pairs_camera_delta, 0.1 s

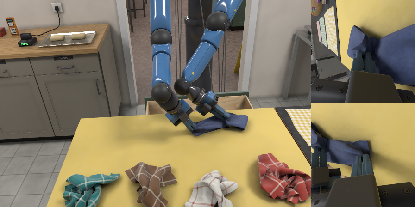R 147 93 1153, 57 59 57, -73 68 2, 3. L 298 56 1193, 82 57 6, -48 62 62, 6. Base. Camera 1547, -7 -84 -54

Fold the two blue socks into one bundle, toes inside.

R: position x=+0 y=+0 z=+0 grip=-3 | L: position x=+0 y=+0 z=-1 grip=+7 | base forward=+0 left=+0 turn_left=+0.0
